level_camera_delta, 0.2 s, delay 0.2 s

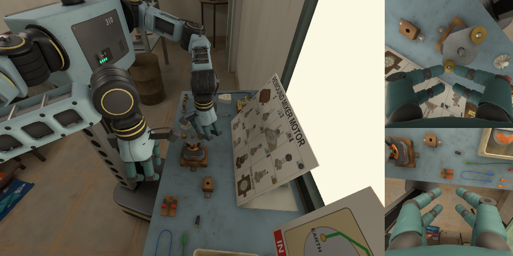R -134 368 241, 0 100 -1, 2 -1 -100, 24, tips 19 -20 131, 19 20 131, -19 21 131, -19 -20 131. L 10 483 453, 0 100 0, -54 0 84, 13, tips 18 15 109, 19 -14 109, -19 -14 109, -19 14 109. Base. Camera 619, -5 70 71, 100 7 0

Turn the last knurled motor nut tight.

R500500500500500500499t500500499i500500499m500501500r500500500 L499511501500492500501t500500499i500500500m500500500r500500500 B500500500
